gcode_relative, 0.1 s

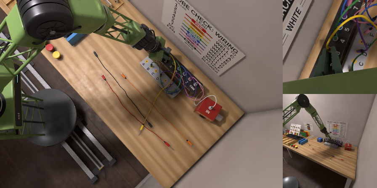R 992 139 99, 56 -20 -80, -33 -94 0, 11. Camera 826 -223 1188, -1 17 -99, 99 -14 -3

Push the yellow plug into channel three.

G91 G1 X0.0 Y-0.1 Z-0.8 A0.0 B0.0 C0.0 S0.0
